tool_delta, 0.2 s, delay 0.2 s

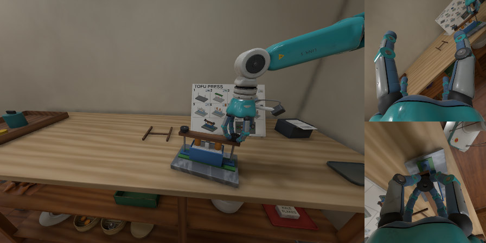R 177 207 349, 0 100 0, -100 0 -9, 27, tips 0 -21 123, 21 0 123, 0 20 123, -21 0 123. L -411 -29 -30, 38 7 92, 93 -5 -38, 126, tips 0 73 123, 73 0 123, 0 -73 123, -73 0 123. Base. Head -31 24. Camera 360, 0 41 91, 100 0 0

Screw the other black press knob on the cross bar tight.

R501500500500500494504t500498500i502500500m500503500r498500500 L500500500 B500500500
